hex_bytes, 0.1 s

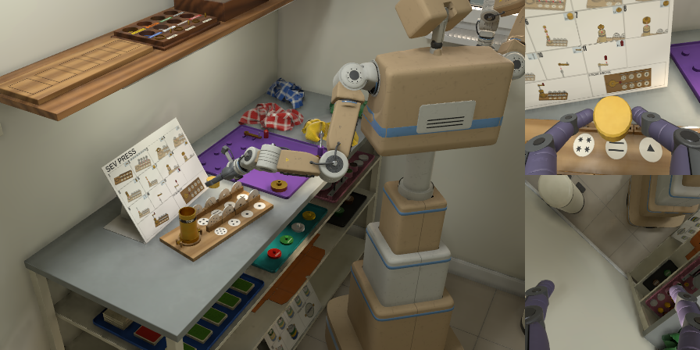R 872 958 2260, 0 100 0, -98 0 -19, 126, tips 0 -74 146, 0 74 147. L -176 1128 1770, -65 62 44, 58 3 81, 40, tips 0 29 146, 0 -28 146. Base. Camera 1285, 0 53 85, 100 0 0

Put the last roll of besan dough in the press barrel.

8008008008008008000008008008008008008008156B47B387A7FC799CE3800800800800800800800800800
